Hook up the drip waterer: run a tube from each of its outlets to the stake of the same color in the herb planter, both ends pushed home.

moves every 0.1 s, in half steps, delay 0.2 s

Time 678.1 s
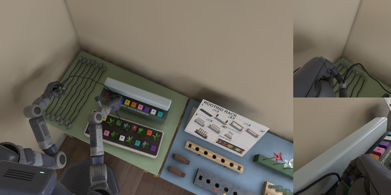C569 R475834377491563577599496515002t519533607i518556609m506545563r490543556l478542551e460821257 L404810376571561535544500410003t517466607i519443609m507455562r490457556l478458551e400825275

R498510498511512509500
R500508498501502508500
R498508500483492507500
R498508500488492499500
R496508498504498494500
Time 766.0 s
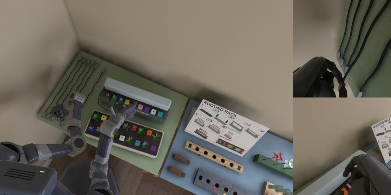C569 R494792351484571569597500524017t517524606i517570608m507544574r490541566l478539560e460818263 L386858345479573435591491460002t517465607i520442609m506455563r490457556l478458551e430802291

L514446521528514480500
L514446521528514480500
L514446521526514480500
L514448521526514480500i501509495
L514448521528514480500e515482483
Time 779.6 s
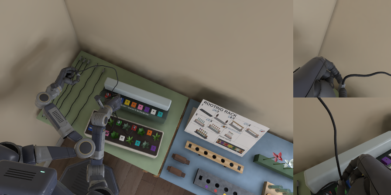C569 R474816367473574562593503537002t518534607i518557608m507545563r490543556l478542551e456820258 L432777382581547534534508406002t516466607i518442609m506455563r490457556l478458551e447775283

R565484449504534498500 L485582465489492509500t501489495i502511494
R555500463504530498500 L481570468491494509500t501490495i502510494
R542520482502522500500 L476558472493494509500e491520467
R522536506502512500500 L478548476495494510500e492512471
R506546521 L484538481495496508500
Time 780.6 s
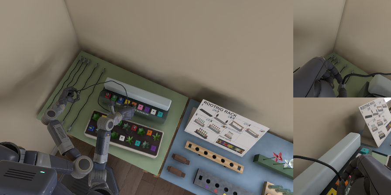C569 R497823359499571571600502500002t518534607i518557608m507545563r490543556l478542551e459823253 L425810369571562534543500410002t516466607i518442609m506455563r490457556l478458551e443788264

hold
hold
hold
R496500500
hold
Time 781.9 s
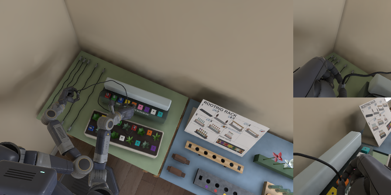C569 R496824360499570571600501500002t518534607i518557608m507545563r490543556l478542551e459822253 L425810369571562534543500410002t516466607i518442609m506455563r490457556l478458551e443788264

R500528528504496496500
R500528526504498496500
R498522522
R499518516
R499514512
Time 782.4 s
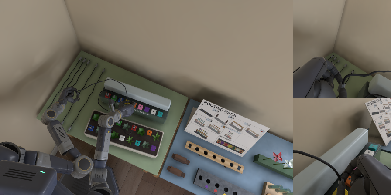C569 R496830366499568573600498503002t518534607i518557608m507545563r490543556l478542551e459822254 L425810369571562534543500410002t516466607i518442609m506455563r490457556l478458551e443788264

R499512506
R500510500
R500508496
R500506496
R498504498
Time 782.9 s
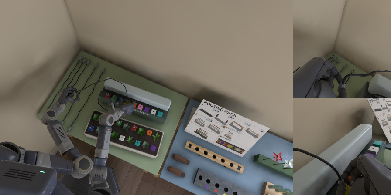C569 R496835370499568573600498503002t518534607i518557608m507545563r490543556l478542551e459822256 L425810369571562534543500410002t516466607i518442609m506455563r490457556l478458551e443788264

hold
hold
R500504498500498500500t501519488i505480486
R500508498502498498500t501521487i505479485
R498510498506494495500
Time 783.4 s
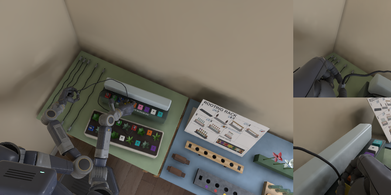C569 R496835369500568574600498502002t518534607i518557608m507545563r490543556l478542551e459822255 L425810369571562534543500410002t516466607i518442609m506455563r490457556l478458551e443788264

R498512498509492493500
R500512498494498497500
R500510500480508504500
R500508498495514508500
R498510496513512507500
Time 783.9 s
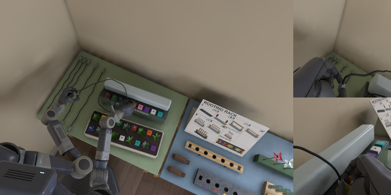C569 R496836369499566575600494506002t518534607i518557608m507545563r490543556l478542551e460823253 L425810369571562534543500410002t516466607i518442609m506455563r490457556l478458551e443788264

R500510496501502508500
R500508498483494507500
R498508500488494501500
R496508498503496494500
R496508496506498495500
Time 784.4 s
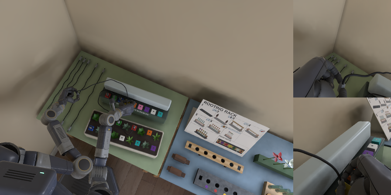C569 R497836369498569572600501501002t518534607i518557608m507545563r490543556l478542551e459821257 L425810369571562534543500410002t516466607i518442609m506455563r490457556l478458551e443788264

hold
hold
hold
hold
hold
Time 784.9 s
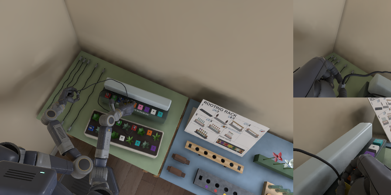C569 R496836370499567574600498503002t518534607i518557608m507545563r490543556l478542551e460822255 L425810369571562534543500410002t516466607i518442609m506455563r490457556l478458551e443788264

R498508498500500498500
R498510496506494495500
R496512496509490493500
R498510498494498497500
R500510500480508504500
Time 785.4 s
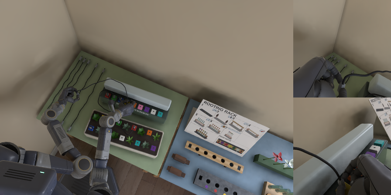C569 R496836369499565576600495506002t518534607i518557608m507545563r490543556l478542551e460823253 L425810369571562534543500410002t516466607i518442609m506455563r490457556l478458551e443788264

R500510498495514508500
R498512496513512507500
R500512496501502508500
R502510498483494509500
R500510498488494501500
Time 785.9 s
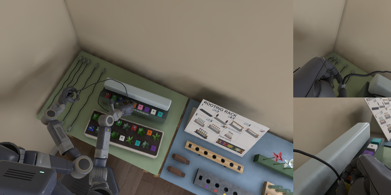C569 R496836370501565576600499500002t518534607i518557608m507545563r490543556l478542551e460822255 L425810369571562534543500410002t516466607i518442609m506455563r490457556l478458551e443788264

R496510498503496494500
R496510496506498495500
R496510496
hold
Rt500521486i505479484
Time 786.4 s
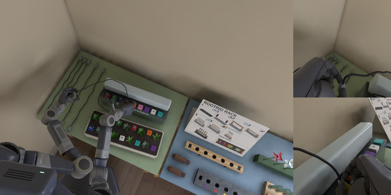C569 R497836370499567574600498503002t519534607i518557608m507545563r490543556l478542551e460822255 L425810369571562534543500410002t516466607i518442609m506455563r490457556l478458551e443788264

Rt499516490i503483489
R498508498t499506497i501494497
R498506498t500499500i500501500
R498504498t500497500i499502500
R500498498t500496501i499503500
R500486498t500496501i499503500
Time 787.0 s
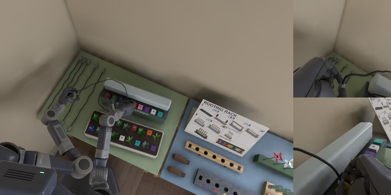C569 R496836370499567574600498504003t519533607i519557608m507545563r490543556l478542551e460822255 L425810369571562534543500410002t516466607i518442609m506455563r490457556l478458551e443788264

R500474498500502498500t500498500i499504500m500500501
R500470500t500501499m500499505r500499502l500499501
R500470500t499502499m500498507r500498506l501498505
R500482500m500498508r500499505l500498504
Rm500500506r500499503l501498506
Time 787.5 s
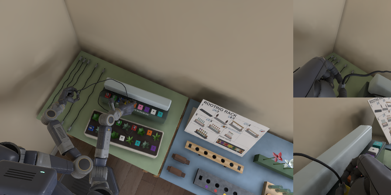C569 R497833370500568574600498503009t519529607i518562608m507545564r490542556l478542551e460821256 L425810369571562534543500410002t516466607i518442609m506455563r490457556l478458551e443788264

Rm500501504r501498503
Rr501498504l501500504
Rt500504500i501495500m499500502r500500505
Rt500505500i501494500
R500498498m500500501
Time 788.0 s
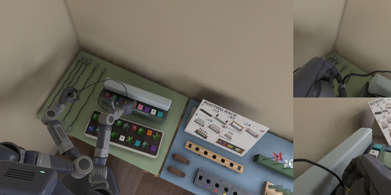C569 R497830370500568573600498503008t518531606i518563608m507544573r490539563l479539558e459821257 L425810369571562534543500410002t516466607i518442609m506455563r490457556l478458551e443788264

Ri501494499
Ri501494500
Rt500501500
Rt500502500i500495499
Rt499504500i500495499
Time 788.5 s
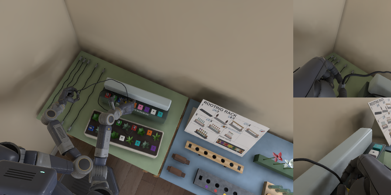C569 R497830370500568573600498503000t518536606i519555608m506544574r490540566l479540559e459821257 L425810369571562534543500410002t516466607i518442609m506455563r490457556l478458551e443788264

Ri501495498
Rt500505499i501495498
Rt500507496i501493496m500500499r500500499
Rt502518488i503483487m500500497r500500497l500500498
Rt504527479i506476478
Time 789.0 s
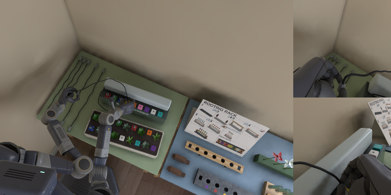C569 R497830370500568574600498503000t518537608i519552609m507544574r490540566l479540559e459821257 L425810369571562534543500410002t516466607i518442609m506455563r490457556l478458551e443788264

Rt505529476i507475475m500500497r500500497l501500497
Rm500500497r500500497
Ri507475476m500500497r500500497l501501498
Rt505528477m500500497r500500497l500500498
Rm500500497r500500497l500500498
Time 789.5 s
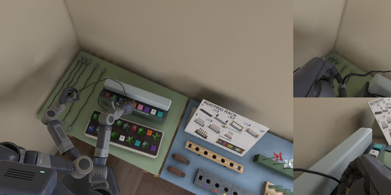C569 R497831370500568573600498503000t518539606i519550608m507544570r490540562l479540556e459821257 L425810369571562534543500410002t516466607i518442609m506455563r490457556l478458551e443788264

R498500498m500500497l500500498
R498504498m500500497r500501497l500501498
R498508496500498500500m500500497l500501498
R500514496500488500500l500501498
R502520496500482500500m500501498r500501499
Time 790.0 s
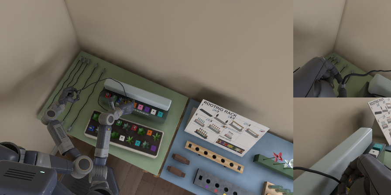C569 R497831370500568574600497503000t518539606i519550608m507544565r490540558l478541553e459821257 L425810369571562534543500410002t516466607i518442609m506455563r490457556l478458551e443788264

R503528494498496502500l500501499e497504492
R503534494496516502500r500501499
R500538496496526500500r499501499
R504540496496524500500r499501499
R506534497496506502500r500501499
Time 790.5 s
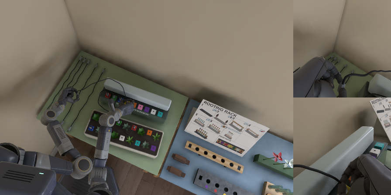C569 R496832370499566575600498503000t518539605i519550607m507545563r490542557l478542551e459822255 L425810368571561534543500410002t516466607i518442609m506455563r490457556l478458551e443788264

R506532495496486502500t504527479
R506528495496476500500i506475478
R504526494494478499500
R502524496494496499500
R502522496496514500500
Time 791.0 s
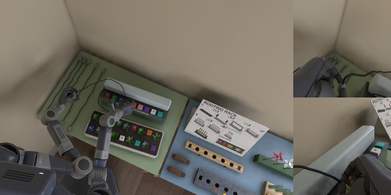C569 R496833370495566575600497509000t518540605i520551606m507545563r490543556l478542551e459822255 L425810369571562534543500410002t516466607i518442609m506455563r490457556l478458551e443788264

R502520496498514500500
hold
R502520496496502502500
R502520496496502502500
hold
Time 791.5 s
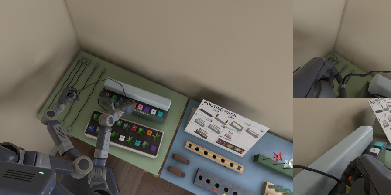C569 R496833370499566575600497504000t518540605i520551607m507545563r490543556l478542551e459822256 L425810369571562534543500410002t516466607i518442609m506455563r490457556l478458551e443788264

hold
R502514496 Lt502489495
R502508496t503519487i504483486m500499502r500499502l501499501 Lt502488494i502511493
R502502496t500504497i500500497m499499506r500498506l501499503 L504500494500504500500
R501498494t499491501i498513501m499499510r500497507l501498507 L507498489500510500500
R499494484t500488502i498516501r500499507 L509498485500516502500
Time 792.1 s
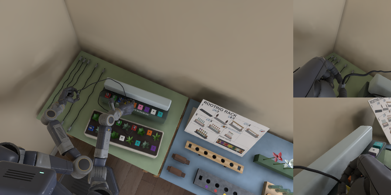C569 R496832370499568574600498503000t518540606i520551607m507544564r490542557l478541552e459821256 L425810369571562534543500410002t517466607i518442608m506455563r490457556l478458551e443789264

R500492472t499486503i498515501m500500505l500499504 L512498481500520502500
R499484462t500493500i499506500m500500502r500501503l500499502 L516498477500524502500
R500476452t500499499r500500502 L518498475500528502500
R501462446i500498500m500500501l500500501 L520498474500532502500
R499450440l500500501 L522498472500534504500
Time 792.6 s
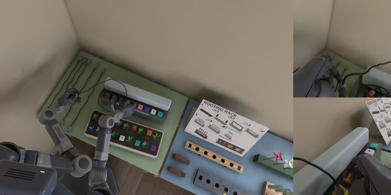C569 R497831365499568573600498503014t517526607i517568607m506543573r490540565l479539558e459823252 L428810365575563522529500404002t517466607i518442608m506455563r490457556l478458551e441792266

R502440432 L523496470500536504500
R506434428500498500500 L523498470500536504500
R528436430500490500500 L523498470500534502500e492510523
R554444434500480500500 L525498470500534502500e494506524
R571450440500474502500 L529502470500536504500e492508519
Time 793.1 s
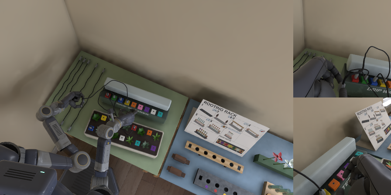C569 R497817348499568574600498503012t518528606i517566607m506543574r490540566l479539560e462826243 L435809356575566498497500400002t517466607i518442608m506455563r490457556l478458551e437798272

R577454442500472502500 L529510470500532504500
R575456446502474502500 L532532475500522502500
R566460452502474500500 L534552481500510500500
R558464457500476500500 L529556484
R551468462500480500500 L525550488
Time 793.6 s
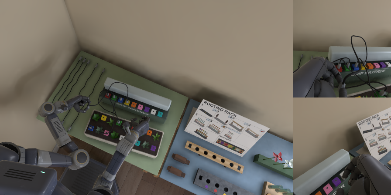C569 R515803332481567572597500525012t518528606i517566607m506543574r490540566l479539560e466826244 L443813348570568476469499405002t517466607i518442608m506455563r490457556l478458551e435801273

R543472470500484500500 L519542492
R534478475500486500500 L515530493
R517488485 L506516497
L500504498
hold
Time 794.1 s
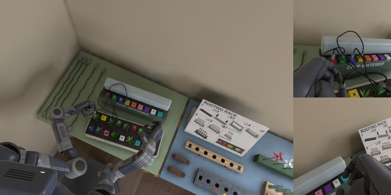C569 R528795322469567567591500542012t518528606i517566607m506543574r490540566l479539560e474822258 L449825345570567476468499405002t517466607i518442608m506455563r490457556l478458551e432803264

hold
hold
hold
R498498498 L498498500
R498498498e497498508
hold
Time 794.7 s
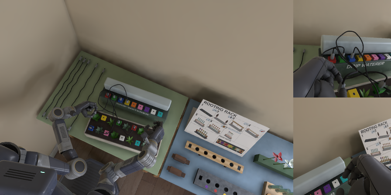C569 R529795322468567567590500543012t518528606i517566607m506543574r490540566l479539560e475821259 L450826345570568476468499405002t517466607i518442608m506455563r490457556l478458551e432803263

hold
hold
L508502495e504492494
L521506490502502500500e505490484
L533510485504504502500
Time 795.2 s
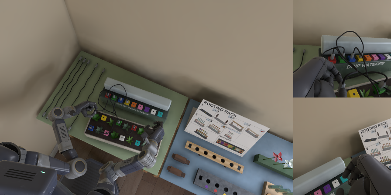C569 R529795322468567567590500543012t518528606i517566607m506543574r490540566l479539560e475821260 L450826345570568476468499405002t517466607i518442608m506455563r490457556l478458551e432803263

L536514483
L531518487
L525518490502500500500
L519516492
L513514493
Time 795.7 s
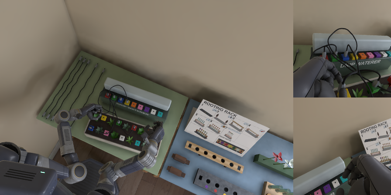C569 R529795321468567567590500543012t518528606i517566607m506543574r490540566l479539560e475821259 L458829342568569476466500406002t517466607i518442608m506455563r490457556l478458551e433801257

L504512496
L500512498
L498510498
L496506500
L496502500
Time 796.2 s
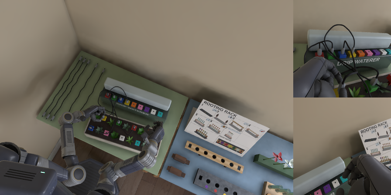C569 R529795321468567567590500543012t518528606i517566607m506543574r490540566l479539560e475821259 L461834341568569476466501406002t517466607i518442608m506455563r490457556l478458551e432802255

Lt501487493i502512493
Lt501485491i503514491
Lt502482490i504516490
Lt502479487i504519487
L498504498t503477486i505520486
L498506498500500502500t503476485i505521485
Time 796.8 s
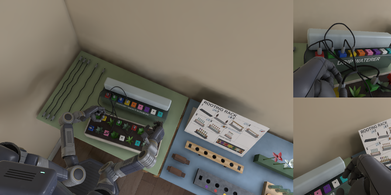C569 R529795321468567567590500543012t518528606i517566607m506543574r490540566l479539560e475821259 L461834341568569476466501406002t517466607i518442608m506455563r490457556l478458551e432802255

L500508500497494510500
L500510500495490512500
L498512500496498498500
L494512499497508484500
L494508497504514494500
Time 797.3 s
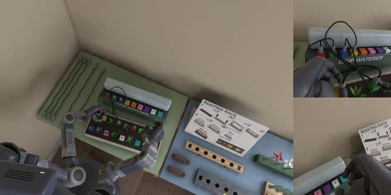C569 R529795321468567567590500543012t518528606i517566607m506543574r490540566l479539560e475821259 L461835342566572478470498405002t517466607i518442608m506455563r490457556l478458551e432801253

L498508496511512511500
L499508494508502501500
L494506496499494484500e503498494
L494506497495494492500
L500506498495498508500
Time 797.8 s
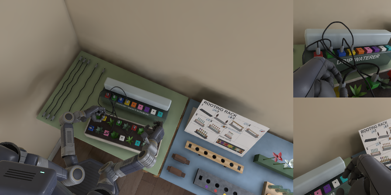C569 R529795321468567567590500543012t518528606i517566607m506543574r490540566l479539560e475821260 L461836341569569477464505407002t518465607i518442608m506455563r490457556l478458551e430803254

L500504498
L500504498498500504500
hold
hold
Lt501478486i504521486
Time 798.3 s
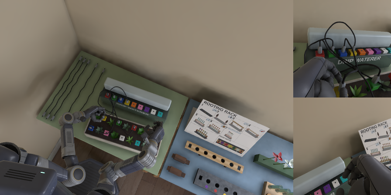C569 R529795321468567567590500543012t518528606i517566607m506543574r490540566l479539560e475821260 L461836341568569477466502406002t518465607i518442608m506455563r490457556l478458551e431802255

Lt500489494i502511494
Lt500501500i500501500
L498502498t500502500i499498500
L498498498t500503500i500497500
L498490498t500504500i500496500
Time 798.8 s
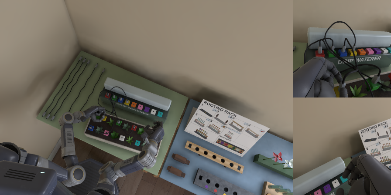C569 R529795321468567567590500543012t518528606i517566607m506543574r490540566l479539560e475821260 L461836342568569476466501406002t518466607i518442608m506455563r490457556l478458551e431802255

L500480498t500503500
L500476500t500501500i500497500m500501504r500501502l500501501
L500476502m500502507r500500504l501502505
Lm500502508r500501504l500501504
Lt499499499i499500499m500500506r500502506l500501503
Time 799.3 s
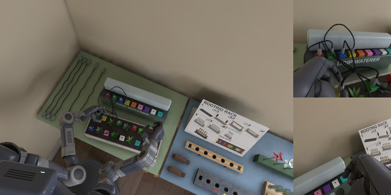C569 R529795321468567567590500543012t518528606i517566607m506543574r490540566l479539560e475821260 L461832342568569476466501406009t518470607i518437608m506456565r490458557l478459552e432801255

L498498498m500499505r500502505l500500502
Li500501500r500501504
Lt500496500i501504500r500500503l501501504
Lt500495500i501505500m500500501
Lt500496500i500505500
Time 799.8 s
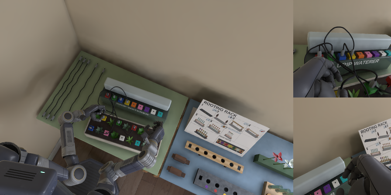C569 R529795322468567567590500543012t518528606i517566607m506543574r490540566l479539560e475821260 L461831342568569476466501406008t517469606i518437608m506456573r490460564l478460556e433801255

Li500505500
Lt500499500i500505500
Lt500499500i501505500
Lt500498500i501505500
Lt500497500i501505499
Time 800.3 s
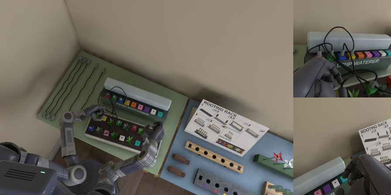C569 R529795321468567567590500543012t518528606i517566607m506543574r490540566l479539560e475821260 L461831342568569476466501406000t517464606i519444608m506456574r490459566l479461559e433801255

Lt500497500i501505499
Lt500496500i501505498
Lt500494497i501506496
Lt502483489i503517487m500500497r500500497l500499498
Lt504474480i506525478l501500497
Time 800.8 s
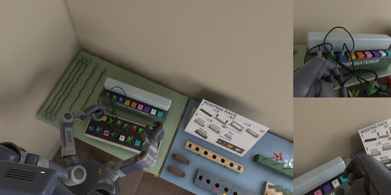C569 R529795321468567567590500543012t518528606i517566607m506543574r490540566l479539560e475821260 L461831342568569476466501406000t518463607i520447609m506456574r490459566l479461559e433801255

Lt504472477i506526475m500500497r500500497l501500497
Lt504472478i506526476m500500497r500500497l501499497
Lt504473479i506525477m500500497r500500497l501500497
Lm500500497r500500497l500500498
Lm500500497r500500497l500500498
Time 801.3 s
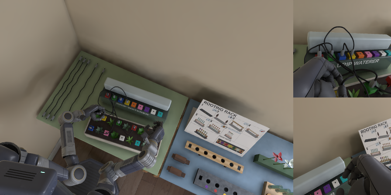C569 R529795322468567567590500543012t518528606i517566607m506543574r490540566l479539560e475821260 L461831342568569476466501406000t518461605i519448607m506456570r490459562l479460556e433801255

L498500500m500500497l500500498
L498502500m500500497r500499497l500499498
L498506498500498500500m500500497
L496512498500490500500l500499499
L496518498500484500500m500499498r499499499l500499499
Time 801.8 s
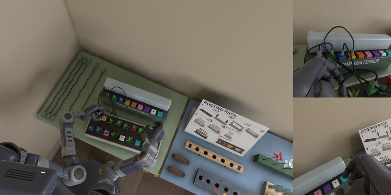C569 R529795321468567567590500543012t518528606i517566607m506543574r490540566l479539560e475821260 L461831342568569476466501406000t518461605i519448607m506456565r490459558l479460552e432801255

L496526500500496502500t504474481i506526479
L496532502500514502500i506526480r499499499l500499499
L496534502498524502500r500499499
L496534502498524504500
L492532503498504504500t503476484i505525482
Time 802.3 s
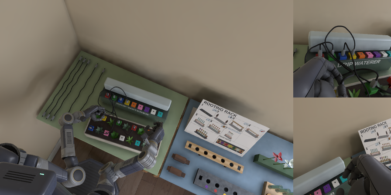C569 R529795321468567567590500543012t518528606i517566607m506543574r490540566l479539560e475821260 L462832342569568477466503406000t519460603i520447605m506455563r490458556l478459551e432802254

L488526505498484502500t503477486i505523484
L488522503498474502500t503476485i505524483e509480465
L488520501498476504500t503478487i505522485l500500501
L490518501498494504500t502480489i504520487m500500501r500500501
L492516503498514502500t502482491i504518489
